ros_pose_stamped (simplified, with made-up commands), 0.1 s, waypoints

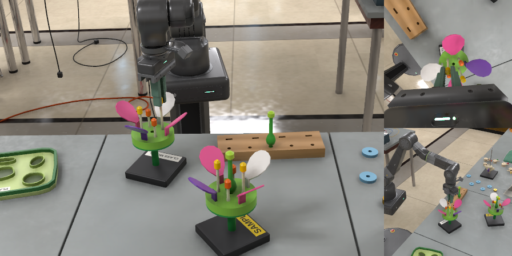R 644 -113 211, 0 0 -100, 86 -51 0, 13. Camera 1963 -106 878, -87 5 -50, 9 99 -6
pose: {position: {x: 0.6440, y: -0.1130, z: 0.2113}, orientation: {x: 0.868, y: 0.496, z: 0.000, w: 0.002}}
gripper: {position: 0.0127}

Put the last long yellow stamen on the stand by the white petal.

pose: {position: {x: 0.6441, y: -0.1131, z: 0.2083}, orientation: {x: 0.866, y: 0.500, z: 0.001, w: 0.004}}
gripper: {position: 0.0107}
